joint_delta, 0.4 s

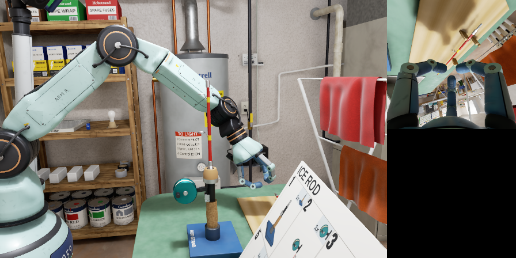R joints -10 38 86 -43 32 47, 667 27 994, 46 -28 -85, 88 0 48, 20, tips 0 -18 133, 15 9 133, -16 9 133. Torso joints 305. Base. Camera 374 -742 1319, 11 98 -19, 99 -11 -4

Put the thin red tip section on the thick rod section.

R554523507719329299501t500499500i501500500m500500500 B500500500
